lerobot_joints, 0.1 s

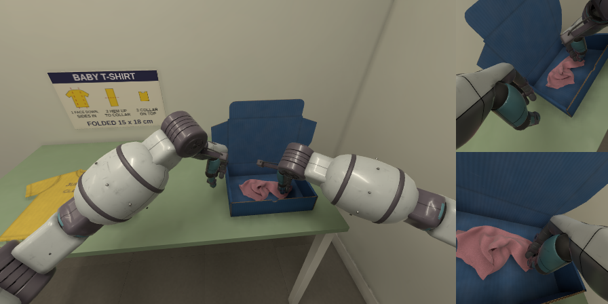R joints 84 51 -65 108 32 -86 80, 762 -267 822, 0 1 -100, 89 -46 -1, 0, tips 19 51 152, 31 64 154, 6 64 154. L joints 81 27 -50 111 41 -88 32, 727 -12 931, -1 1 -100, -89 46 1, 28, tips 21 -34 153, 30 -82 155, 6 -82 154. Torso joints 412. Base. Head -5 35. Camera 232 -8 1380, 82 -7 -57, -9 -100 0
{"right_j1.pos": 83.7, "right_j2.pos": 51.0, "right_j3.pos": -65.1, "right_j4.pos": 108.4, "right_j5.pos": 32.3, "right_j6.pos": -85.7, "right_j7.pos": 80.1, "right_grip.pos": 0, "right_thumb_x.pos": 19.2, "right_thumb_y.pos": 51.3, "right_thumb_z.pos": 152.3, "right_index_x.pos": 30.7, "right_index_y.pos": 64.4, "right_index_z.pos": 154.4, "right_middle_x.pos": 5.5, "right_middle_y.pos": 64.0, "right_middle_z.pos": 154.5, "left_j1.pos": 81.3, "left_j2.pos": 26.8, "left_j3.pos": -49.8, "left_j4.pos": 110.9, "left_j5.pos": 40.9, "left_j6.pos": -88.2, "left_j7.pos": 32.5, "left_grip.pos": 23, "left_thumb_x.pos": 21.3, "left_thumb_y.pos": -33.8, "left_thumb_z.pos": 153.3, "left_index_x.pos": 29.6, "left_index_y.pos": -81.9, "left_index_z.pos": 154.8, "left_middle_x.pos": 6.2, "left_middle_y.pos": -81.7, "left_middle_z.pos": 154.5, "t1.pos": 411.5, "forward.pos": 0.0, "left.pos": 0.0, "turn_left.pos": 0.0, "pan.pos": -5.0, "tilt.pos": 34.9}

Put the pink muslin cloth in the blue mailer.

{"right_j1.pos": 83.0, "right_j2.pos": 50.2, "right_j3.pos": -65.3, "right_j4.pos": 107.7, "right_j5.pos": 31.1, "right_j6.pos": -86.5, "right_j7.pos": 81.6, "right_grip.pos": 0, "right_thumb_x.pos": 20.8, "right_thumb_y.pos": 54.0, "right_thumb_z.pos": 152.1, "right_index_x.pos": 31.2, "right_index_y.pos": 63.8, "right_index_z.pos": 154.1, "right_middle_x.pos": 5.6, "right_middle_y.pos": 63.5, "right_middle_z.pos": 154.3, "left_j1.pos": 81.2, "left_j2.pos": 26.8, "left_j3.pos": -49.8, "left_j4.pos": 110.9, "left_j5.pos": 40.9, "left_j6.pos": -88.2, "left_j7.pos": 32.5, "left_grip.pos": 24, "left_thumb_x.pos": 21.2, "left_thumb_y.pos": -33.3, "left_thumb_z.pos": 153.5, "left_index_x.pos": 29.7, "left_index_y.pos": -82.2, "left_index_z.pos": 154.5, "left_middle_x.pos": 6.3, "left_middle_y.pos": -81.6, "left_middle_z.pos": 154.5, "t1.pos": 411.6, "forward.pos": 0.0, "left.pos": 0.0, "turn_left.pos": 0.0, "pan.pos": -5.1, "tilt.pos": 34.9}
